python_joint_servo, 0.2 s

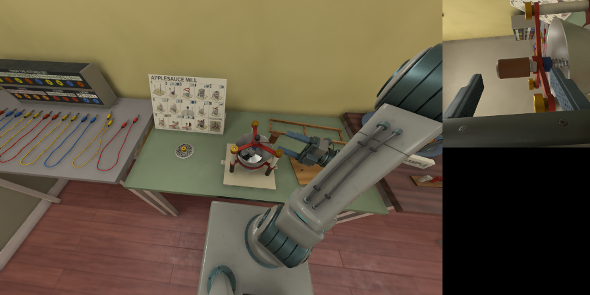R joints 34 24 -16 139 65 105 -76, 359 -37 219, 36 93 2, 1 2 -100, 79. Torso joints 450. Base. Camera -4 159 651, 58 7 -81, 12 -99 0
arm.servo_j([0.589, 0.415, -0.279, 2.421, 1.140, 1.831, -1.330])
arm.gripper.move(0.079)
torso.move(0.450)
base.move(0.000, 0.000, 0.000)

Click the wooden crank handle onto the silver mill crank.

arm.servo_j([0.647, 0.444, -0.308, 2.373, 1.065, 1.878, -1.340])
